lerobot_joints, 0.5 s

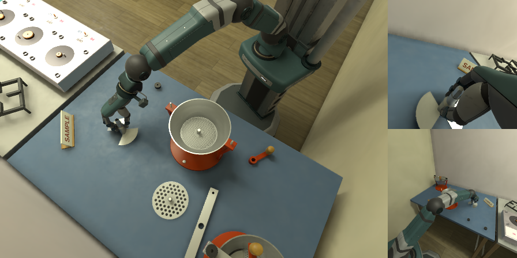R joints 0 45 62 34 24, 806 23 47, 8 24 -97, 94 -33 0, 17, tips 15 30 124, 21 62 125, 5 61 125. Torso joints 474. Camera 799 433 741, -26 -34 -90, -83 56 3
{"j1.pos": 0.4, "j2.pos": 45.0, "j3.pos": 61.8, "j4.pos": 33.9, "j5.pos": 24.1, "grip.pos": 18, "thumb_x.pos": 15.1, "thumb_y.pos": 29.7, "thumb_z.pos": 124.2, "index_x.pos": 21.2, "index_y.pos": 62.3, "index_z.pos": 125.4, "middle_x.pos": 4.5, "middle_y.pos": 61.2, "middle_z.pos": 125.1, "t1.pos": 473.6}

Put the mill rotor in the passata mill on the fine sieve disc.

{"j1.pos": 0.4, "j2.pos": 44.1, "j3.pos": 60.1, "j4.pos": 36.4, "j5.pos": 24.1, "grip.pos": 2, "thumb_x.pos": 17.9, "thumb_y.pos": 55.5, "thumb_z.pos": 115.1, "index_x.pos": 20.0, "index_y.pos": 45.7, "index_z.pos": 119.9, "middle_x.pos": 4.1, "middle_y.pos": 53.1, "middle_z.pos": 122.1, "t1.pos": 473.7}
